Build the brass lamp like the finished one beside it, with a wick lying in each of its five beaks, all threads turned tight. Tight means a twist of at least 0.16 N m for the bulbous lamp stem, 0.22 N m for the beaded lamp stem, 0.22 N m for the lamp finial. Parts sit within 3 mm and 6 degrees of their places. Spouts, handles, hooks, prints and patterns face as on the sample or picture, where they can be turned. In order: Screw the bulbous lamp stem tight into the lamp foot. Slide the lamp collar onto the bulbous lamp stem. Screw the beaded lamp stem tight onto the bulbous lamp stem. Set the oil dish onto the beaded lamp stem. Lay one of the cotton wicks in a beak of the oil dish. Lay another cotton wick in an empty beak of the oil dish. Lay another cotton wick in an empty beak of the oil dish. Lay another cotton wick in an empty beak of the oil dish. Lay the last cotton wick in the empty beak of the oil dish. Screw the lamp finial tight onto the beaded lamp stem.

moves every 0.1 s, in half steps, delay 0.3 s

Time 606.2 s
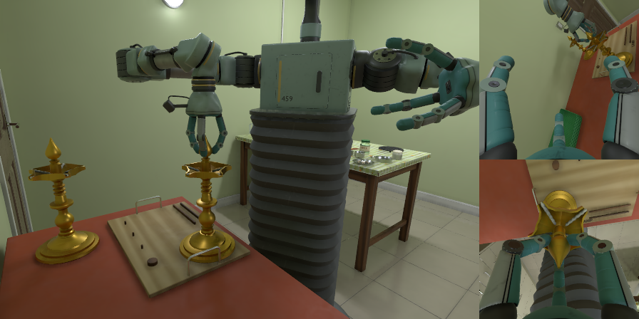C514 R478539426500600499514501599029t500477646i520511646m480511646e421484468 L568501375402510517520543588142t500582647i571459647m429459647e680493410

hold
R500496504500514500500
R500496504500530500500
R502496504500542500500
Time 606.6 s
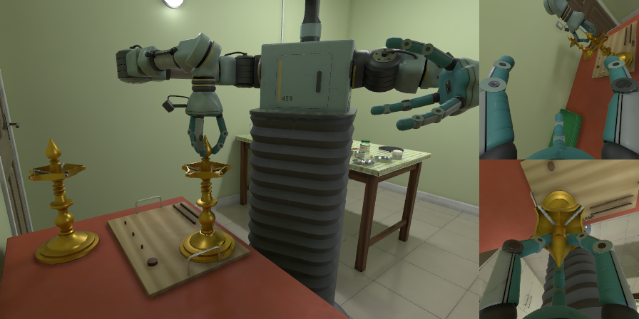C514 R478539426500600499517500599029t500477646i520511646m480511646e421484467 L568501375402510517520543588142t500582647i571459647m429459647e680493410

R502496504500544500500
R502496502500544500500
R500496502500544500500
R502496502500546500500
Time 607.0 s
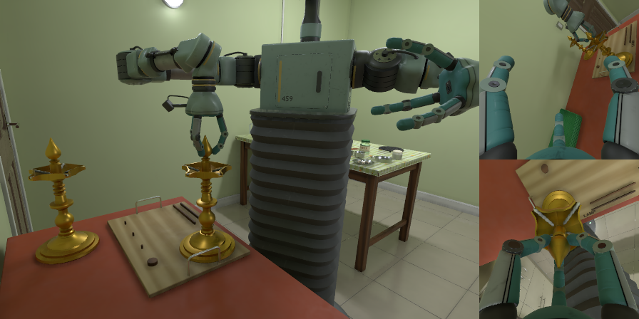C514 R478539426500600500538500593029t500477646i520511646m480511646e421486467 L568501375402510517520543588142t500582647i571459647m429459647e680493410

R502496502500546500500
R500496502500544500500
R500496502500544500500i471486482m526483482
R502496502500544500500
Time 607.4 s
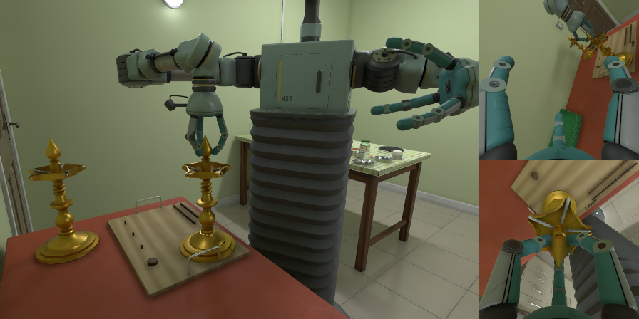C514 R478539426500600500565500576029t500477646i520511646m481511646e422488467 L568501375402510517520543588142t500582647i571459647m429459647e680493410

R502496504500544500500
R500496502500544500500
R500496502500544500500
R502496502500544500500
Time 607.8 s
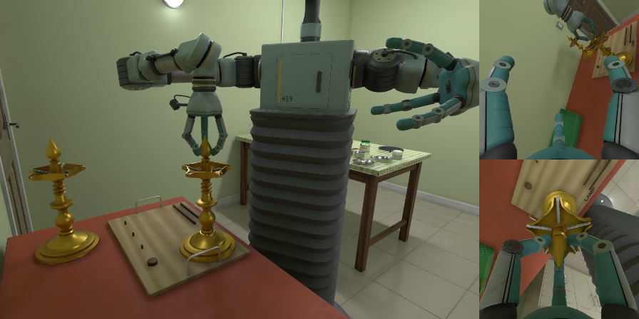C514 R478539426500600500582500558029t500477646i520511646m480511646e422490466 L568501375402510517520543588142t500582647i571459647m429459647e680493410

R502496502500544500500
R500496502500544500500
R500496502500544500500
R502496502500544500500m526481482
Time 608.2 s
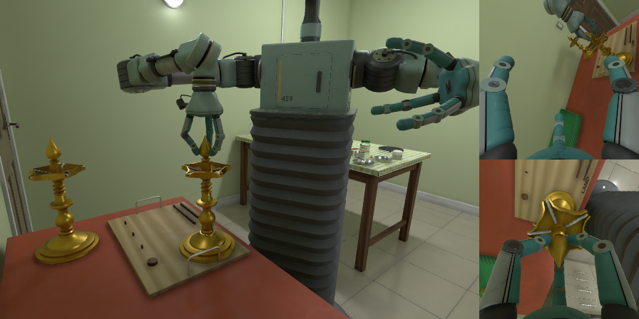C514 R478539426500600500594500533030t500477646i520511646m481512646e422492466 L568501375402510517520543588142t500582647i571459647m429459647e680493410

R502496504500544500500
R500496504500544500500i469488481m525480482
R500496504500546500500i469489482m524479483
R500496504500546500500
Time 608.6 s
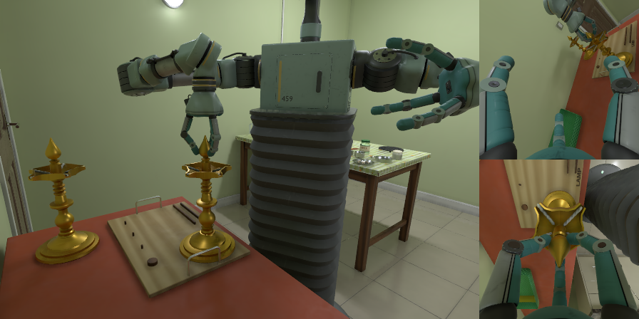C514 R479539426500600500600500506029t500477646i522509646m482513646e422494466 L568501375402510517520543588142t500582647i571459647m429459647e680493410

R500496504500546500500
R500496504500544500500i468491482m522478483
R500496504500544500500i467492482m520476483
R502496504500536500500i467494483m519475484
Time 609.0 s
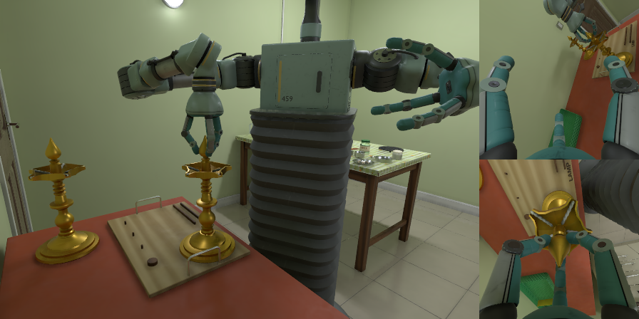C514 R478539426500600500598500478029t500478646i522508646m484514646e423496465 L568501375402510517520543588142t500582647i571459647m429459647e680493410

R502496504498526500500
R500496504498520500500t501522489i466495482m518474484
R500496504500518500500
R502498502500498500500t501522489i466496482m517473483
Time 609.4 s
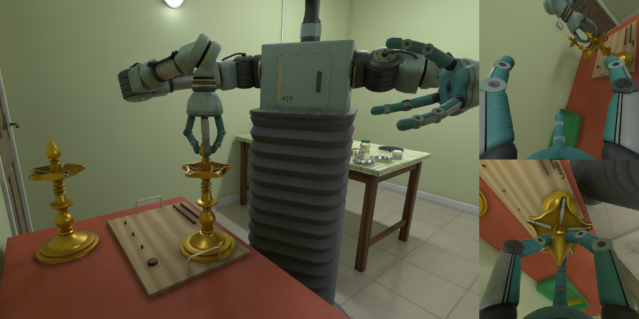C514 R478539426500600500590500457029t500478646i522507646m484514646e423498465 L568501375402510517520543588142t500582647i571459647m429459647e680493410

hold
Rt501522489i465498482m517472483
hold
R500498502
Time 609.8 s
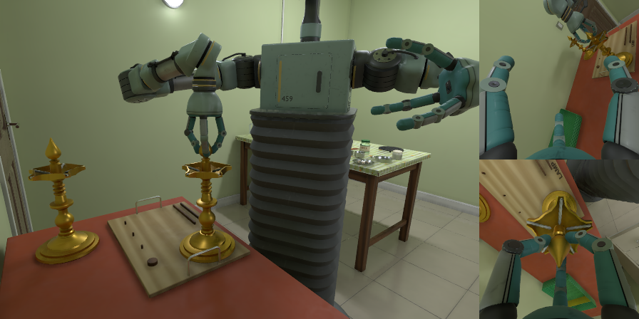C514 R479539426499600500590500457029t500478646i522507646m483514646e423498465 L568501375402510517520543588142t500582647i571459647m429459647e680493410

Rt501516493i475494488m517482488
R500496502t500505498i492499498m504494498
Rt500499500i501500500m499500500
Rt500498500i501502500m498501500
Rt500497500i502502500m497501500
Rt500496500i503503500m495502500
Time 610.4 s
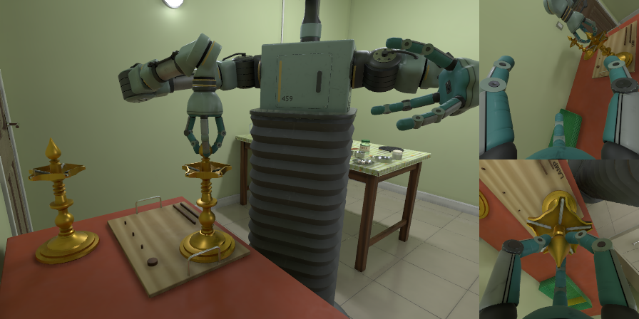C514 R479539426499600500590500457031t500477646i523507646m483515646e423498465 L568501375402510517520543588142t500582647i571459647m429459647e680493410

Rt500494500i504506500m493502500
Rt500496500i503506500m494501500
Rm496500500
Rt500499500
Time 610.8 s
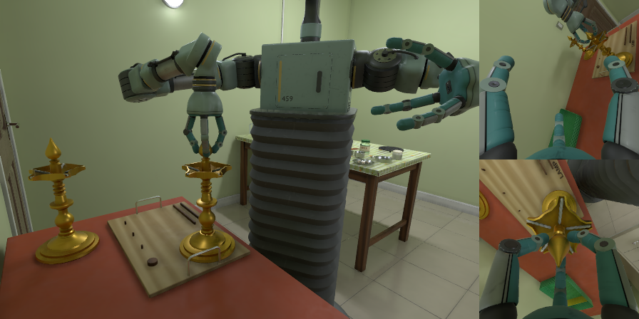C514 R479539426499600500590500456043t500470646i527512646m476517646e423498465 L568501375402510517520543588142t500582647i571459647m429459647e680493410

R500494504i500501500m499499500
R500474504
R500450504
R500424502i500501500m499500500
R496412504498500500500
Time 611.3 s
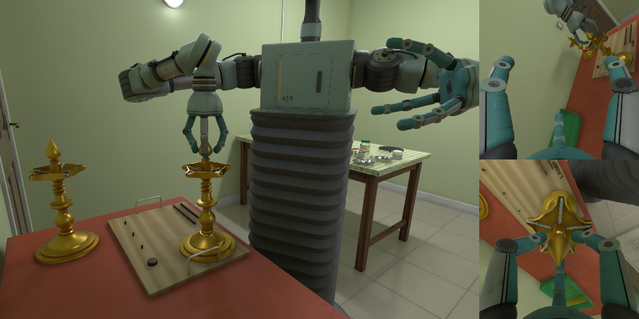C514 R479538426500600500590500456047t500469646i528515646m474516646e423497465 L568501375402510517520543588142t500582647i571459647m429459647e680493410

R481414508490498503500
R461428512481500506500
R436446520473500509500
R422464523467500511500
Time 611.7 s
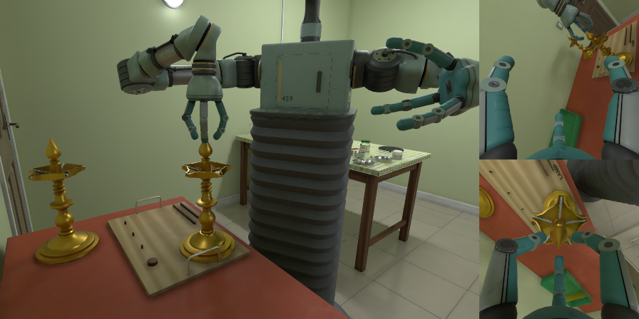C514 R478525426499600499590500456047t500469646i527516646m473516646e423487464 L568501375402510517520543588142t500582647i571459647m429459647e680493410

R412482522467500511500
R416500514469500509500
R437516506477500508500
R462526498484500504500
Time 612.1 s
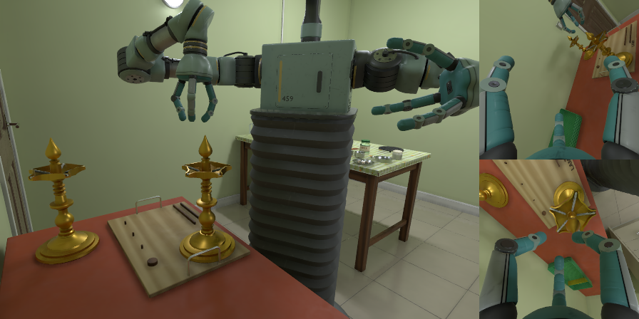C514 R467516428493598481590498457047t500469646i527516646m473516646e416483481 L568501375402510517520543588142t500582647i571459647m429459647e680493410

R484520496492500503500
hold
hold
hold
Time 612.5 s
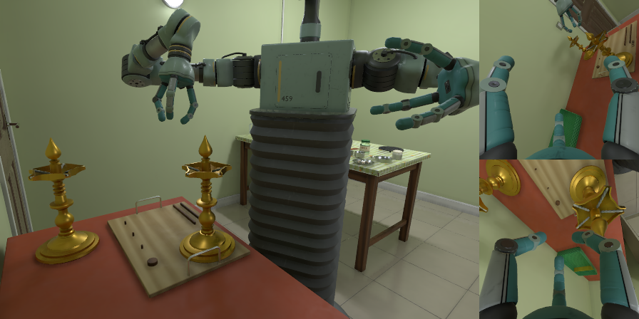C514 R456519429490594468590495457047t500468646i527516646m473516646e414487493 L568501375402511517520543588142t500582647i571459647m429459647e680493410

hold
hold
hold
hold
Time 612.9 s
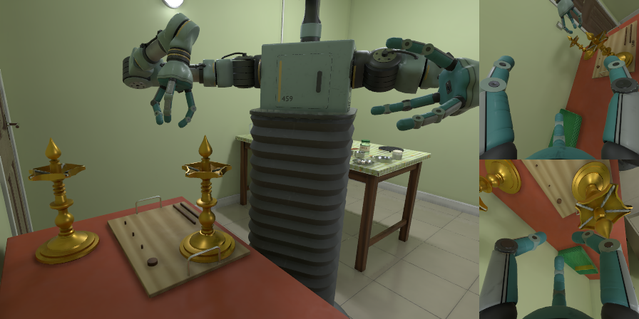C514 R456520428489594467590496457047t500468646i527516646m473516646e414487494 L568501375402510517520543588142t500582647i571459647m429459647e680493410

R500498502
hold
hold
hold
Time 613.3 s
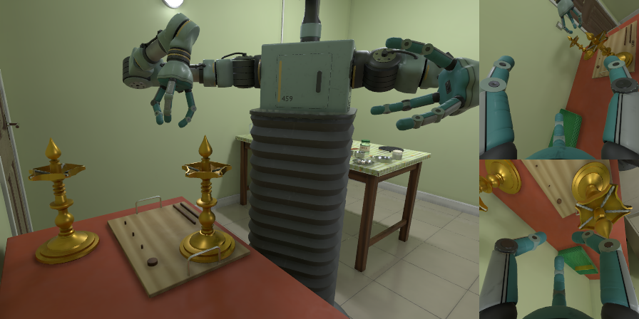C514 R456520428489594467590496457047t500468646i527516646m473516646e414487493 L568501375402510517520543588142t500582647i571459647m429459647e680493410

hold
hold
hold
hold
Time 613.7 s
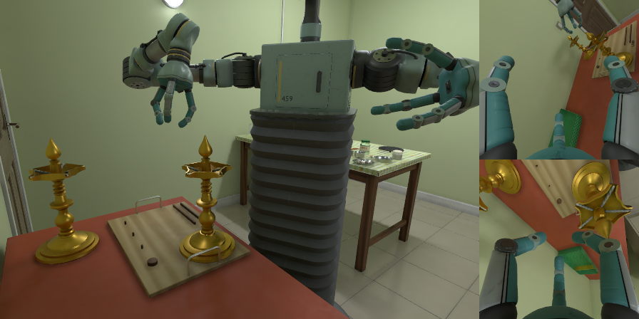C514 R456520428489594467590496457047t500468646i527516646m473516646e414487493 L568501375402510517520543588142t500582647i571459647m429459647e680493410

done
